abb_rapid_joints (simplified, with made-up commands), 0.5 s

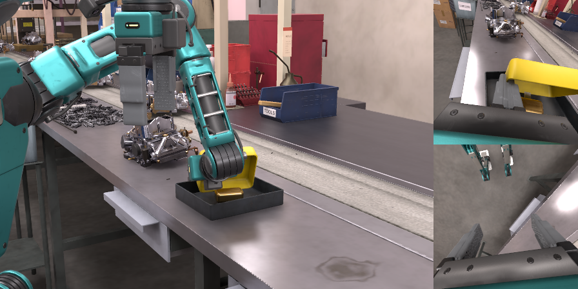R joints 124 5 -86 87 -56 98 -95, 343 54 307, 0 0 -100, 0 100 0, 94. L joints -53 136 5 112 85 -96 -10, 272 520 76, -46 81 -38, 87 49 0, 2. Torso joints 123. Camera 609 -613 437, -25 94 -24, 97 26 -1
T_ROB_R: MoveAbsJ [123.9,5.2,-85.7,86.6,-56.3,98.3,-94.8], v10, fine, tool0;
T_ROB_R: g_MoveTo 94.0;
T_ROB_L: MoveAbsJ [-53.2,136.4,5.1,112.1,84.5,-95.9,-10.1], v10, fine, tool0;
T_ROB_L: g_MoveTo 2.3;
Set_torso [123.3];

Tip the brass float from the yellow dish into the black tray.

T_ROB_R: MoveAbsJ [124.0,5.2,-85.7,86.7,-56.3,98.3,-94.7], v10, fine, tool0;
T_ROB_L: MoveAbsJ [-48.0,134.1,3.1,114.1,83.6,-95.2,-12.0], v50, fine, tool0;
T_ROB_L: g_MoveTo 0.2;
